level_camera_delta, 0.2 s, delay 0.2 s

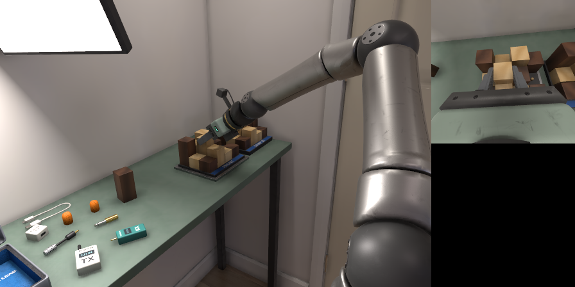R -47 365 954, -65 60 47, 59 0 81, 40. Base. Camera 462, -2 37 93, 100 5 0

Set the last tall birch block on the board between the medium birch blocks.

R500504500500500499520 B500500500
